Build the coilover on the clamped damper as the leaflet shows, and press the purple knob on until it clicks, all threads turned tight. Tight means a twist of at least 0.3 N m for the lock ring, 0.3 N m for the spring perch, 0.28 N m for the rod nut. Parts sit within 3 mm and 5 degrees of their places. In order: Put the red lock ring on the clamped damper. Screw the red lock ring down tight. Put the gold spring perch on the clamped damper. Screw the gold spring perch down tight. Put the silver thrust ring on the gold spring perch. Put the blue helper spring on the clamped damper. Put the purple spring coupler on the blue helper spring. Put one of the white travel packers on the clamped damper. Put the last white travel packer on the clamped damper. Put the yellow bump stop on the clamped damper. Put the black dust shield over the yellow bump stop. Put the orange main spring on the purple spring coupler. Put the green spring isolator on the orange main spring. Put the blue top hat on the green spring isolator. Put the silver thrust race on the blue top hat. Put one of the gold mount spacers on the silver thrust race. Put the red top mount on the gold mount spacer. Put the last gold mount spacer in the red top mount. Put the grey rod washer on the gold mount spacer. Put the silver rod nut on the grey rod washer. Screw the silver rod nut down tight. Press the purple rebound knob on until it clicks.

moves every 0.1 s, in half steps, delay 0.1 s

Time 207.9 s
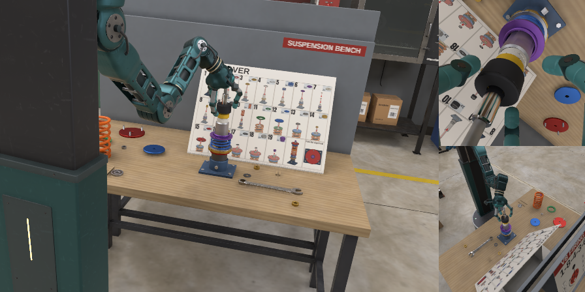C523 R515615606514594530401516496075t500454653i539522652m460523653e465600540

R469466449498498500500t500498500i503502500m498501500
R452470457496492500500t500492500i508504500m494504500
R436480480494486501500t500486500i512507500m489506500
R415496508492480503500i511506500m490506500
R399508531488474505500
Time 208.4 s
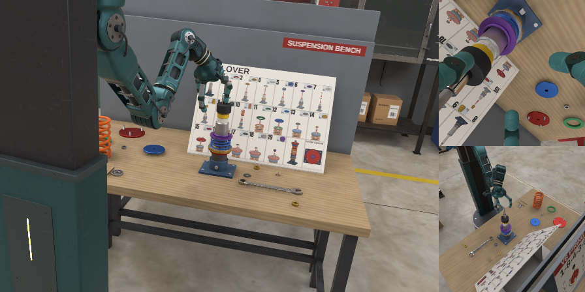C523 R503608597512595528402516488093t500444653i547527653m453527653e461604537

R388514538486470505500
R386514538488470505500
R383514531488468505500
R381516525488468503500
R381518527488470503500
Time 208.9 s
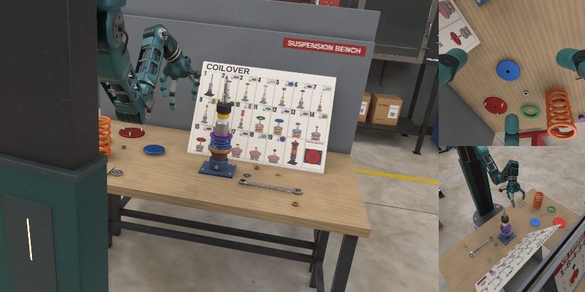C523 R472612606502598518409510460103t500440653i552530652m449530653e449603541

R384518534488474501500
R390520542490476501500
R391522548492480501500
R389524548492482501500
R388524544494482499500
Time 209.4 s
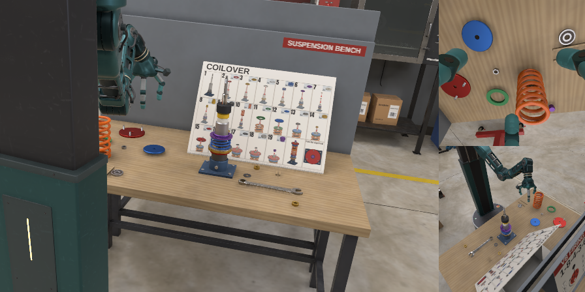C523 R442617616499600508420504441103t500440653i552530652m449530653e434599546

R384526534494482499500
R383526525494482499500
R386524516494482499500
R395522510496484500500
R421518505498488500500
